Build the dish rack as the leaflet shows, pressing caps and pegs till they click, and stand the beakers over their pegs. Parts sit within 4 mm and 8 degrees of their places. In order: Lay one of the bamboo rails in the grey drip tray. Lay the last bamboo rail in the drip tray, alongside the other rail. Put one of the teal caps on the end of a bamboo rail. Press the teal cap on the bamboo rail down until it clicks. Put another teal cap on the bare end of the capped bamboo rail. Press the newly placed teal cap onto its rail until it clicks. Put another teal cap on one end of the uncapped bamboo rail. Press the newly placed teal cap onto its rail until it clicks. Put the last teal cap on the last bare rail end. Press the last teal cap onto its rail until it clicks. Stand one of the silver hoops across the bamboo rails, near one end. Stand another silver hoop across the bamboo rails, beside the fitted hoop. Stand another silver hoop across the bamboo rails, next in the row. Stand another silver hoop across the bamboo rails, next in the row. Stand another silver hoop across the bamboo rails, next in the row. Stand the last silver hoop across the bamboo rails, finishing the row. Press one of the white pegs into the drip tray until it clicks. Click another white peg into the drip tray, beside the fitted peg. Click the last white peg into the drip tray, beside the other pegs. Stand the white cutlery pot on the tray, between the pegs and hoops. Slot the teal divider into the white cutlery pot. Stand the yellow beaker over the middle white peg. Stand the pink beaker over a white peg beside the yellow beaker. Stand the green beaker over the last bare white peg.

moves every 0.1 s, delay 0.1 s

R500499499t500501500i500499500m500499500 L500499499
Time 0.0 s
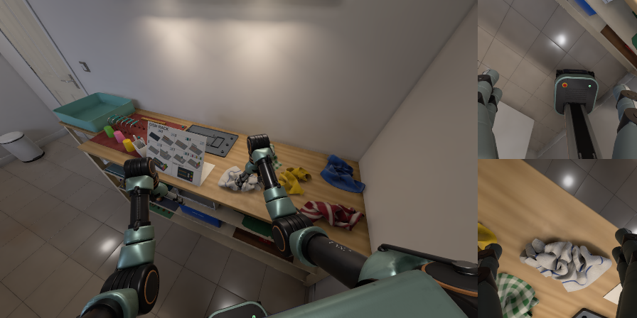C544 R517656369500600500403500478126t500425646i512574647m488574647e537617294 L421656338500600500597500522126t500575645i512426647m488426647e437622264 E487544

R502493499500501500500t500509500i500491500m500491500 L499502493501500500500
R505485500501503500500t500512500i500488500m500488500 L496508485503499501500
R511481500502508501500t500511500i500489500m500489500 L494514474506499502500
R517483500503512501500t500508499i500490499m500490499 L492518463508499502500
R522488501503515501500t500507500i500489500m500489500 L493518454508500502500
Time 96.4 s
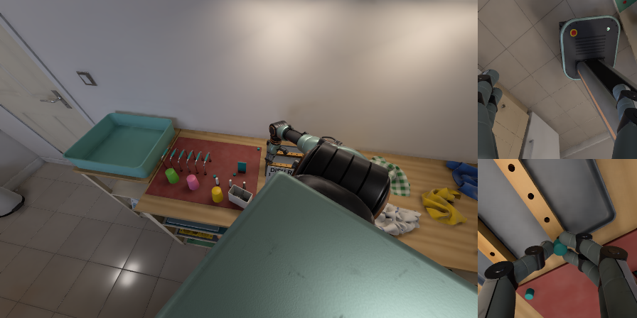C551 R547690402500600500438500422007t500488646i512510647m488513646e569600333 L439684196506600499575496566126t500575645i512426647m488426647e487608139 E450551

R500506499
R500506499
R500503499
R500500499
hold
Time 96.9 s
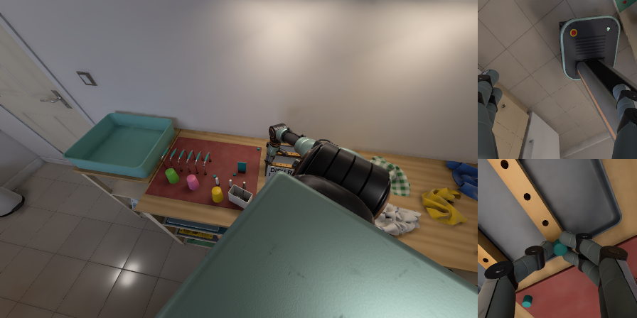C551 R547694402500600500438500421007t500488646i512510647m488513646e567603333 L439684196506600499575496566126t500575645i512426647m488426647e487608139 E450551

hold
hold
hold
R501498499
hold
hold
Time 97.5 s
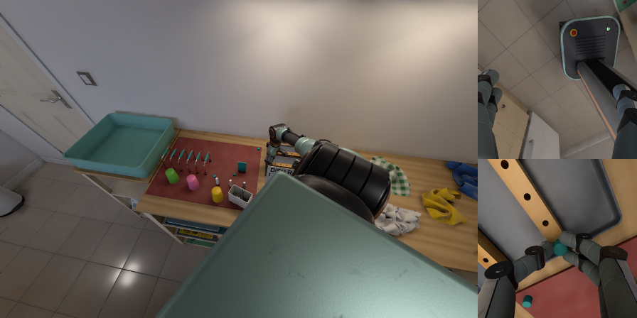C551 R547694402500600500438500421007t500488645i512510647m488514646e567602333 L439684196506600499575496566126t500575645i512426647m488426647e487608138 E450551

hold
Rt500503499i500498499m500497499
Rt500499500i500499500m500499500
Rt500498500i500502500m500501500
Rt500497500i500503500m500503500
Rt500497500i500504500m500504500
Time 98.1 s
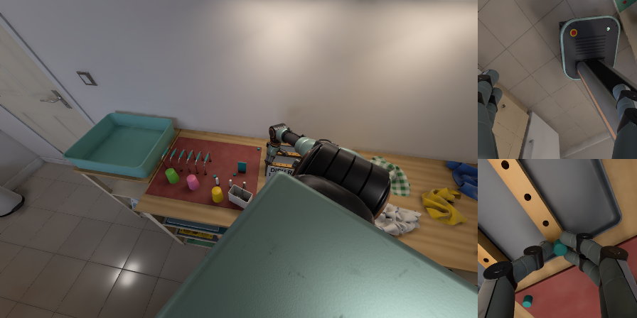C551 R547694402500600500438500421010t500486646i512511647m488515647e567602333 L439684196506600499575496566126t500575645i512426647m488426647e487608139 E450551

Rt500494500i500508500m500506500
Ri500506500m500505500
Rm500502500
Rm500499500
hold
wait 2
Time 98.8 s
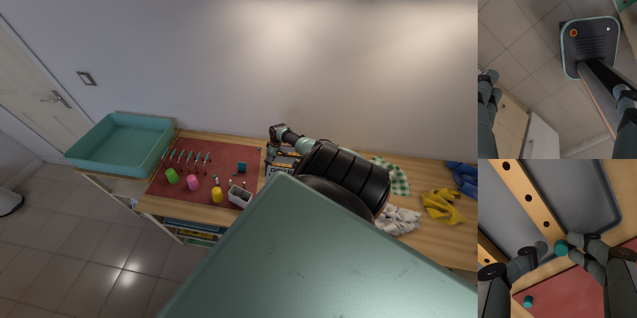C551 R548694402500600500438500421022t500480646i512519647m488519647e567602333 L439684196506600499575496566126t500575645i512426647m488426647e487608139 E450551

hold
hold
R499499499
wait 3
R500492499
R499486498
R496487494
R492492490
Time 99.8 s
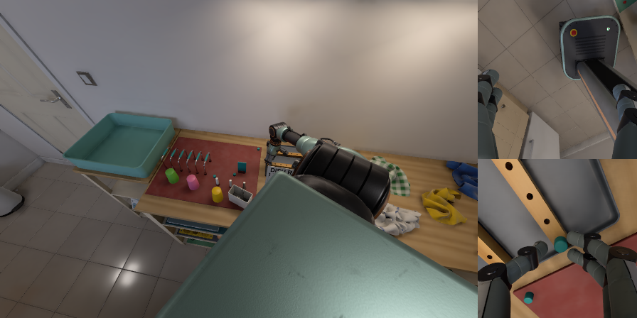C551 R547691402500600500438500421022t500480646i512519647m488519647e569601333 L439684196506600499575496566126t500575645i512426647m488426647e487608138 E450551

R491496488
R491500489
R494504493
R497507496
R499507499
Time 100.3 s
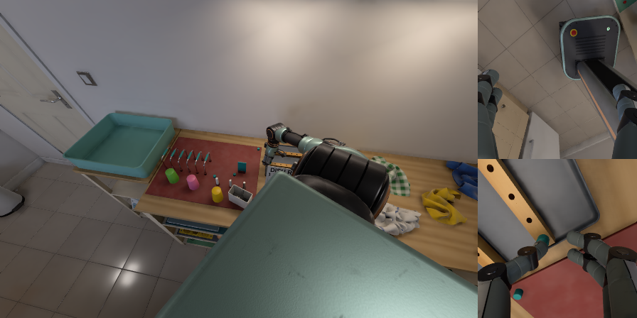C551 R543690398500600500438500421022t500480646i512519647m488519647e572600331 L439684196506600499575496566126t500575645i512426647m488426647e487608139 E450551

R499509498
hold
R499508498t500498501
hold
hold
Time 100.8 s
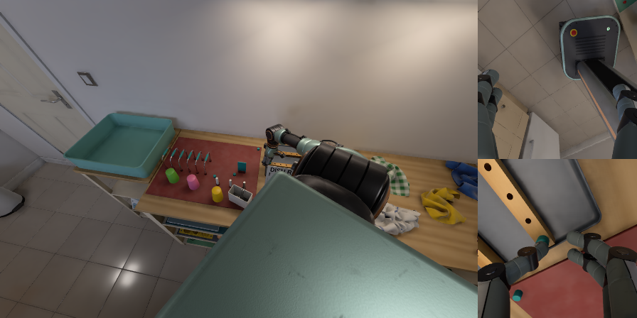C551 R543691399501600501438502421021t500481644i512519647m488519647e571602332 L439684197506600500575496566126t500575645i512426647m488426647e487608140 E450551

R500501498t500497502
R501496500
R505495505
R509496510
R509500510t500501500
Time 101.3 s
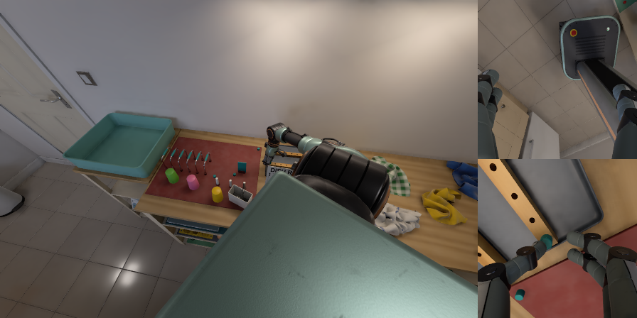C551 R545690399500600500438500421024t500478646i512519647m488519647e572600331 L439684196506600499575496566126t500575645i512426647m488426647e487608138 E450551

R507504507
R504508503
R501510501
R499507499
hold
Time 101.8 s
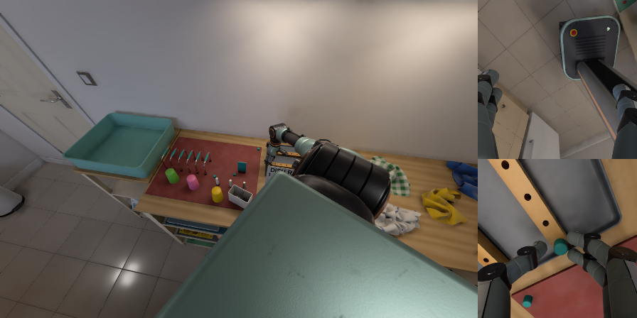C551 R547694402500600499438500421023t500479646i512519647m488519647e567602333 L439684196506600499575496566126t500575645i512426647m488426647e487608138 E450551

hold
Rt500506500i500495500m500495500
Ri500494500
Rt500507500m500494500
Rt500507500i500494500m500494500
Rt500507500i500494500m500499500
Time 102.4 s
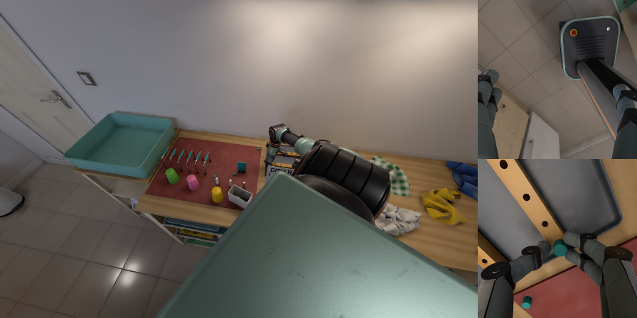C551 R547694402500600500438500421013t500485646i512514647m488516647e567603333 L439684196506600499575496566126t500575645i512426647m488426647e487608139 E450551

Rt500502499i500494499
Ri500494500m500500499
Rt500505498i500498499m500495499
Ri500499499m500495499
hold
hold
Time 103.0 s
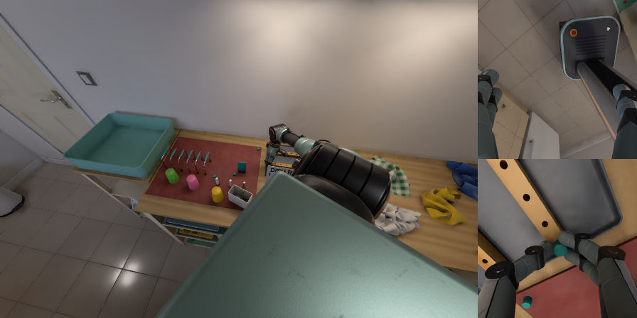C551 R547694402500600500438500421007t500488646i512510647m488515647e567603333 L439684196506600499575496566126t500575645i512426647m488426647e487608139 E450551

R500496499
R500494499
hold
hold
hold
R500496499t500502499m500497499
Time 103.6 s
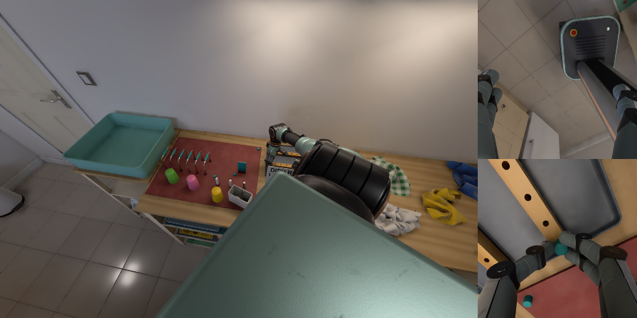C551 R547693402500600500438500422007t500488646i512510647m488516648e567602332 L439684196506600499575496566126t500575645i512426647m488426647e487608138 E450551

Rt500501500i500501500m500501500
Rt500498500i500502500m500502500
Rt500497500i500503500m500503500
Rt500495500i500504500m500504500
Rt500494500i500505500
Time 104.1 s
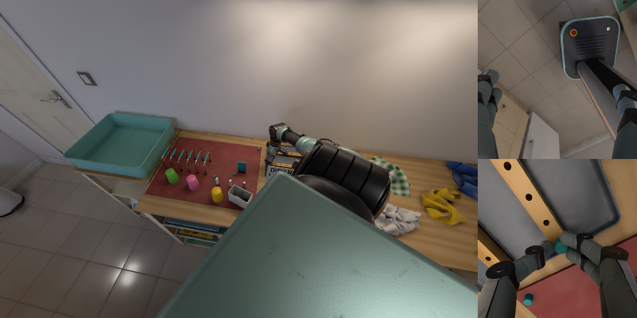C551 R547693402500600500438500421010t500488647i512511647m488517648e568602333 L439684196506600499575496566126t500575645i512426647m488426647e487608138 E450551

Rt500496499m500500499
Rm500497499
hold
hold
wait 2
R498489500t500495500i500506500m500505500
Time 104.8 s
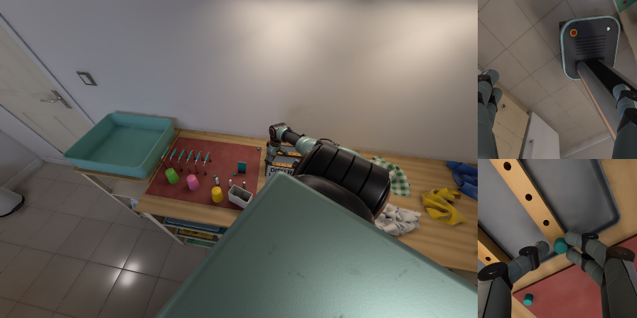C551 R547693402500600500438500421018t500482646i512516647m488517647e568602333 L439684196506600499575496566126t500575645i512426647m488426647e487608139 E450551

R495479501
R484475507i500505500
R472479512500499500500
R459486516500498500500
R452494517500497500500
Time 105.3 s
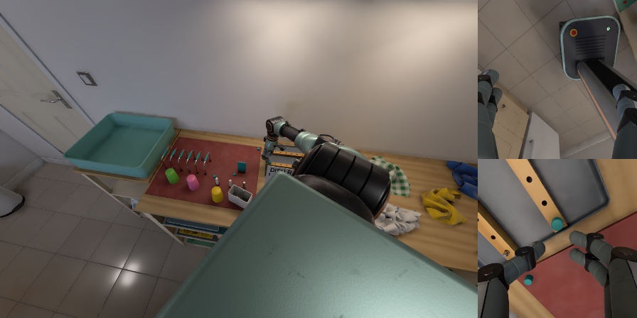C551 R541684406500600500439500421028t500477646i512522647m488522647e566600335 L439684196506600499575496566126t500575645i512426647m488426647e486608139 E450551

R446498514500497500500
R447499509500497500500
R445498504501497500500
R446498499501497499500
R448498492501497499500
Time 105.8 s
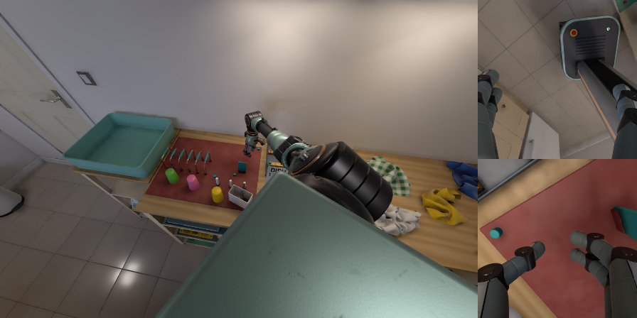C551 R514683412500600500443499418028t500477646i512522647m488522647e542605340 L440684196506600499575496566126t500575645i512426647m488426647e487608138 E450551

R448499486500497500500
R450499480500497500500
R452499474500497500500
R457499469500497500500
R460499465500497500500
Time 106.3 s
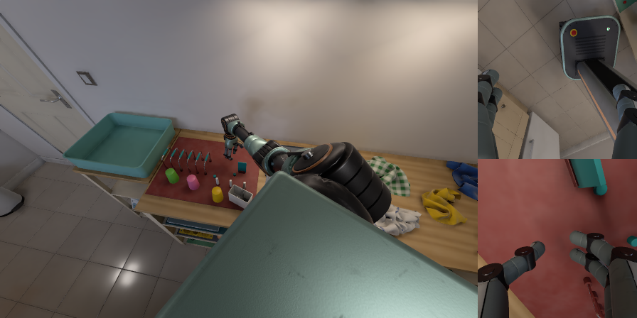C551 R487683404501600500448500415028t500477646i512522647m488522647e525608336 L440684196506600499575496566126t500575645i512426647m488426647e487608138 E450551

R463499461
R465500459500498501500
R472504463500498501500
R480508471500498500500
R489513482
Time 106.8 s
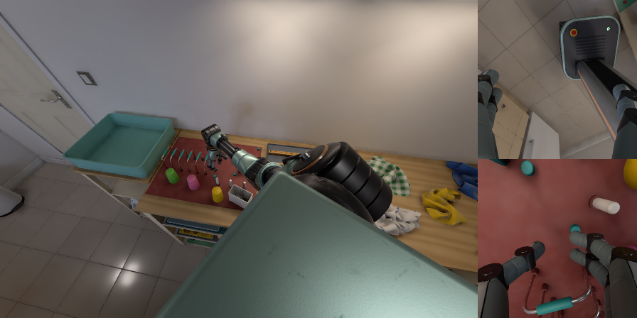C551 R469683387500600500451500413028t500477646i512522647m488522647e519617325 L440684196506600499575496566126t500575645i512426647m488426647e487608139 E450551

R496515492
R500509498
R501503500
hold
hold
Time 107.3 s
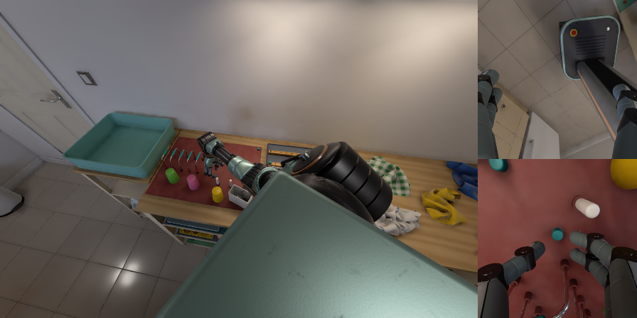C551 R465689381501600500452500412028t500477646i512522647m488522647e516619322 L440684196506600499575496566126t500575645i512426647m488426647e487608138 E450551

hold
hold
hold
R502499500
hold
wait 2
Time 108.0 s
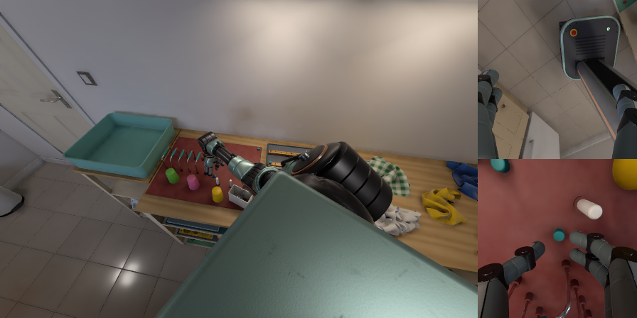C551 R465689381500600500452500412028t500477646i512522647m488522647e517619322 L440684196506600499575496566126t500575645i512426647m488426647e487608139 E450551

R500507500
R500515501
R500518500
R500517500
R501514499
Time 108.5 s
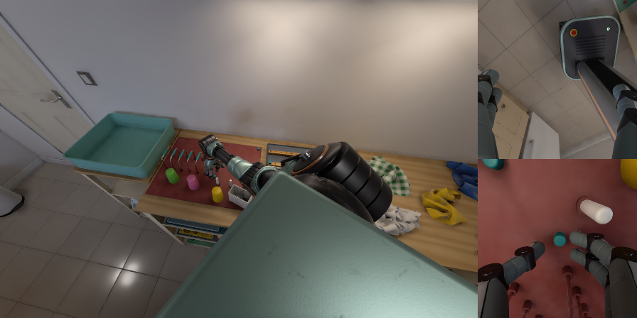C551 R465695381501600500452500412028t500477646i512522647m488522647e515618322 L440684196506600499575496566126t500575645i512426647m488426647e487608139 E450551

R501510499
hold
R500501499
hold
hold
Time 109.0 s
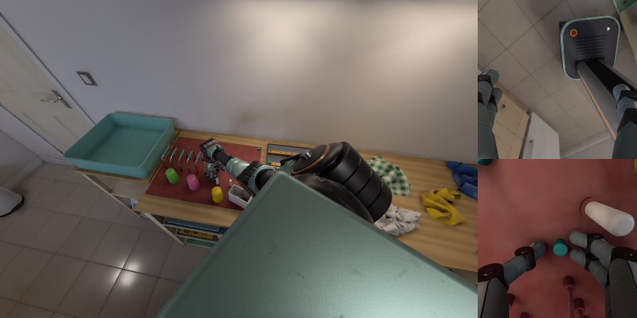C551 R465700382500600500452500412028t500477646i512522647m488522647e513617323 L440684196506600500575496566126t500575645i512426647m488426647e487608139 E450551

Rt500504500i500495500m500495500
Rt500505500i500494500m500494500
Rt500505500
Rt500505500i500494500m500493500
Rt500505500i500494500m500493499
Rt500505500i500494500m500493499
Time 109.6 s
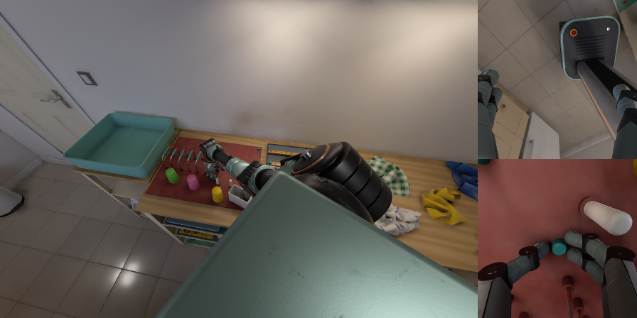C551 R465700381500600500452500412018t500482646i512516647m488518647e513617323 L440684196506600500575496566126t500575645i512426647m488426647e487608139 E450551

Rt500505500i500494500m500493499
Rt500505500i500494500m500494500
Rt500500499i500493500m500499500
Rt500500499i500495499m500500499
Rt500505498i500495498m500495498
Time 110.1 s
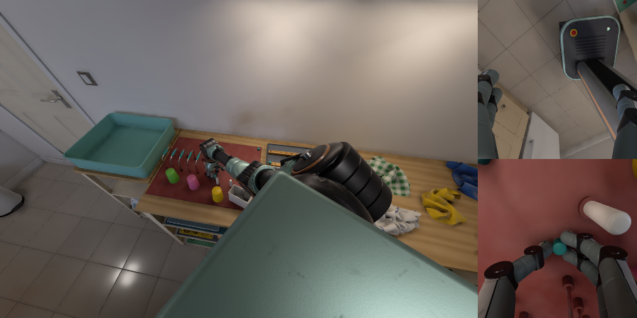C551 R465700382500600500452500412009t500486646i512512648m488513648e513617323 L440684196506600500575496566126t500575645i512426647m488426647e487608139 E450551

Rt500509497i500494497m500493498
Rt500510497m500493498
Rt500508497i500494497
hold
hold
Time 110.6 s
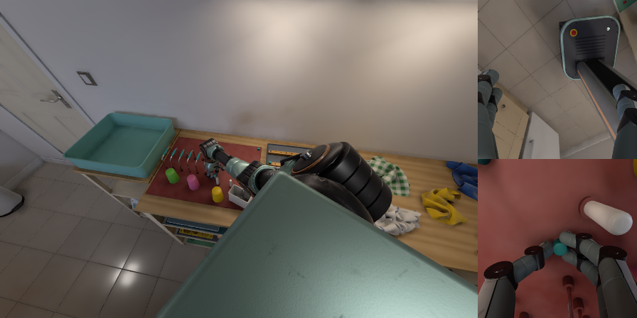C551 R465700381500600500452500412007t500488645i512511647m488512647e513617323 L440684196506600500575496566126t500575645i512426647m488426647e487608139 E450551

R501492500
R502484500
R503474502
R507470505500501500500
R516467514500502500500
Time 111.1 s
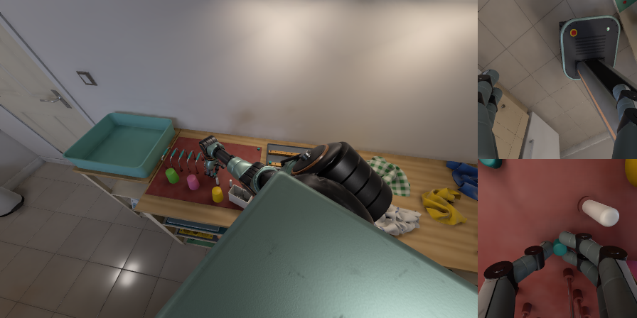C551 R465694382500600500452500412006t500488645i512510647m488512647e516618322 L440684196506600499575496566126t500575645i512426647m488426647e488608138 E450551

R526469522500503500500
R535476528500505500500
R540484529499506500500
R543491528499506500500
R546495526500506500500
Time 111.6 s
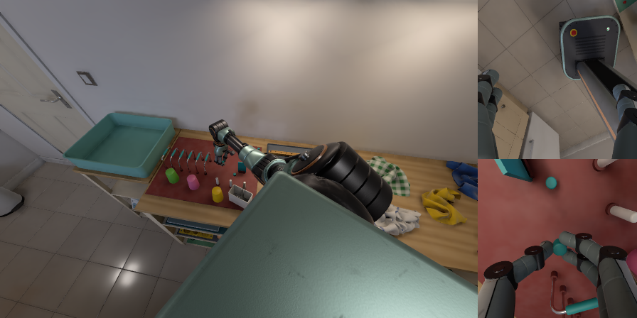C551 R479680394500600500446500416006t500488645i512510647m488512647e527615330 L440684196506600499575496566126t500575645i512426647m488426647e487608139 E450551

R547498521500506500500
R549498518500506500500
R550499514501506500500
R550498511501506500500
R552499506500506500500
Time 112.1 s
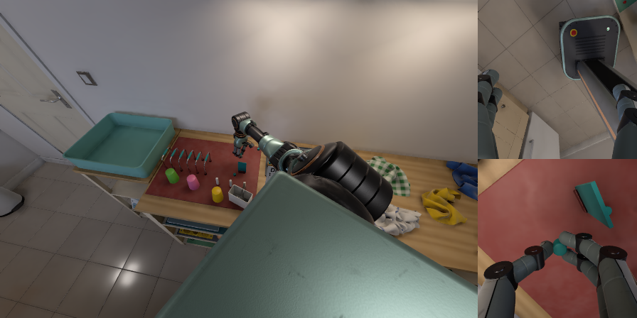C551 R505679405500600500437500422006t500488645i512510647m488512647e542609336 L440684196506600499575496566126t500575645i512426647m488426647e487608138 E450551

R552499503500506500500
R553499499500506500500
R552498496500506500500i500495498m500492497
R550499492500505500500
R545501491500505500500
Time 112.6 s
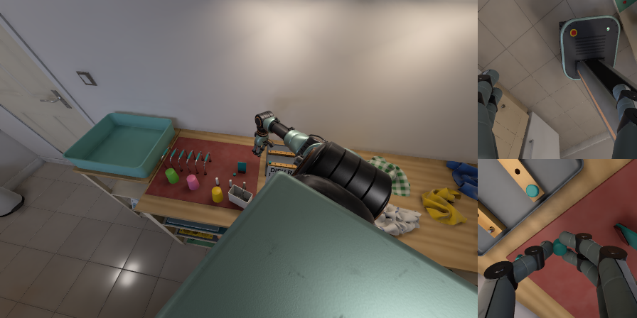C551 R532680407500600500429500430006t500488645i512510647m488512647e563601336 L439684196506600499575496566126t500575645i512426647m488426647e487608138 E450551

R530507493
R517510495500502500500
R506507497
hold
hold
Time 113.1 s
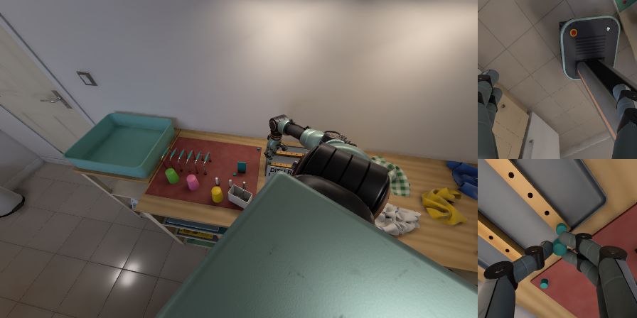C551 R547683404500600500425500434006t500488645i512510647m488512647e572596335 L439684196506600499575496566126t500575645i512426647m488426647e487608139 E450551

hold
R500499498
hold
B497498500
B489494500
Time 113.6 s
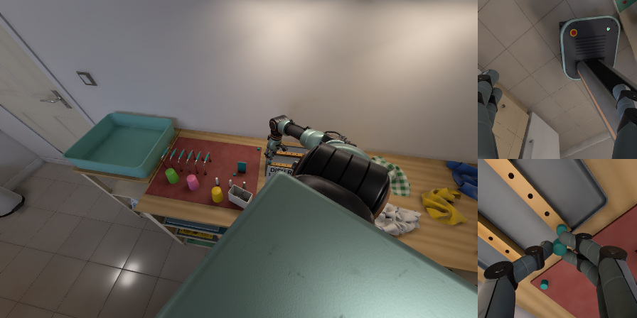C551 R547683404500600500425500434006t500488645i512510647m488512647e572596334 L439684196506600499575496566126t500575645i512426647m488426647e487608139 E450551

B478488501
B466481501
B457475501
B450471501
B446469501
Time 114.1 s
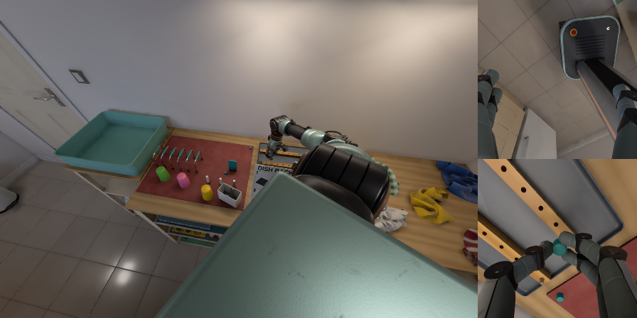C551 R548683404501600500425501434006t500488645i512510647m488512647e576596334 L441684196507600499575495566126t500575645i512426647m488426647e490607138 E450551

B445468501
B446469501
B450472501
B457476501
B466480501
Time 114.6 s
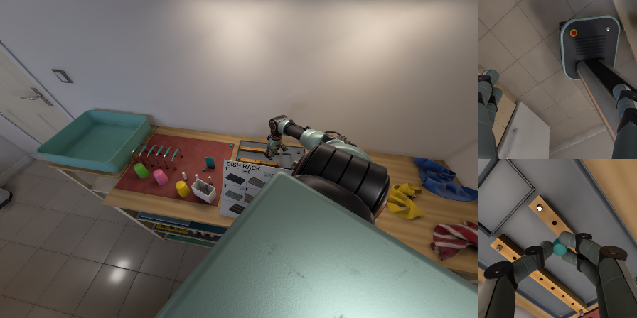C551 R546683404500600500425500434006t500488645i512510647m488512647e569596335 L439684196506600499575496566126t500575645i512426647m488426647e483608139 E450551

B477486500
B488493500
hold
hold
hold
